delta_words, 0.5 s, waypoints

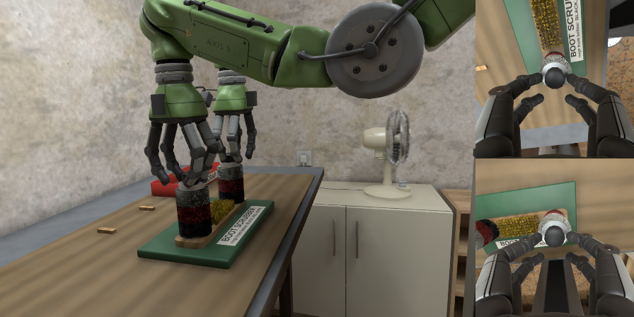R -10 120 702, 0 100 0, 44 0 90, 35, tips 18 -26 146, 18 25 147, -18 25 146, -18 -25 147. L -97 120 525, 0 100 0, 85 0 -53, 35, tips 18 25 147, 18 -26 146, -18 -25 146, -18 25 146. Base. Camera 267, -1 18 98, 100 6 0

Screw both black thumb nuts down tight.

R right 2 down 1 away 13 ccw 43 close 1t500500500i500500500m500500500r500500500 L right 13 near 2 ccw 43i500500500m500500500r500500500 B500500500
